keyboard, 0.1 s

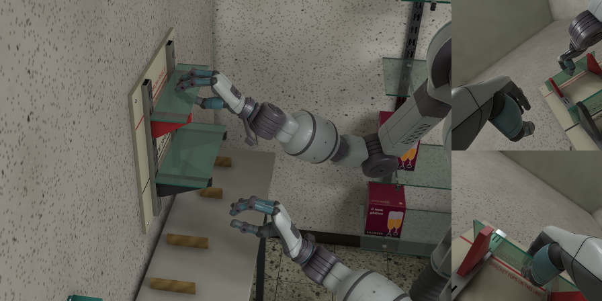R -122 799 1461, -98 11 14, -11 -99 -2, 1, tips 22 48 151, 28 69 154, 5 69 153. L 26 1001 1176, -99 0 17, 0 100 0, 28, tips 21 -34 153, 30 -82 154, 6 -82 154. Base. Camera 1256, 0 56 83, 100 0 0

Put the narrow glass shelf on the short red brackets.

R> r1 x1 thumb -1 -7 3 index 0 8 4 middle -1 5 2
